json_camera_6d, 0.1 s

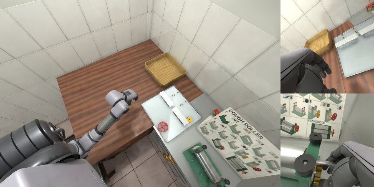R 494 594 678, -15 13 98, 97 -15 17, 20, tips 16 29 124, 22 64 125, 5 64 125, -11 40 66, -27 38 60. L -55 57 780, 0 46 89, -68 65 -33, 33, tips 15 -23 124, 23 -71 126, 5 -71 126, -11 -40 66, -27 -37 59. Base. Head 43 63. Camera 939, 0 -45 -89
{"right": {"position": [0.494, 0.594, 0.678], "rotation": [-0.172, -0.980, 0.099, 0.974, -0.154, 0.166], "gripper": 0.020, "thumb": [0.016, 0.029, 0.124], "index": [0.022, 0.064, 0.125], "middle": [0.005, 0.064, 0.125], "ring": [-0.011, 0.040, 0.066], "little": [-0.027, 0.038, 0.060]}, "left": {"position": [-0.055, 0.057, 0.780], "rotation": [0.731, 0.607, -0.312, -0.683, 0.650, -0.335], "gripper": 0.033, "thumb": [0.015, -0.023, 0.124], "index": [0.023, -0.071, 0.126], "middle": [0.005, -0.071, 0.126], "ring": [-0.011, -0.040, 0.066], "little": [-0.027, -0.037, 0.059]}, "base": [0.000, 0.000, 0.000], "head": [0.753, 1.099]}

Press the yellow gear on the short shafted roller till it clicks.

{"right": {"position": [0.499, 0.591, 0.651], "rotation": [-0.181, -0.971, 0.154, 0.976, -0.158, 0.151], "gripper": 0.023, "thumb": [0.019, 0.026, 0.125], "index": [0.022, 0.064, 0.125], "middle": [0.005, 0.063, 0.125], "ring": [-0.011, 0.040, 0.067], "little": [-0.027, 0.038, 0.059]}, "left": {"position": [-0.055, 0.057, 0.780], "rotation": [0.731, 0.607, -0.312, -0.683, 0.650, -0.334], "gripper": 0.033, "thumb": [0.015, -0.023, 0.124], "index": [0.023, -0.071, 0.126], "middle": [0.005, -0.071, 0.125], "ring": [-0.012, -0.041, 0.065], "little": [-0.027, -0.038, 0.059]}, "base": [0.000, 0.000, 0.000], "head": [0.753, 1.099]}
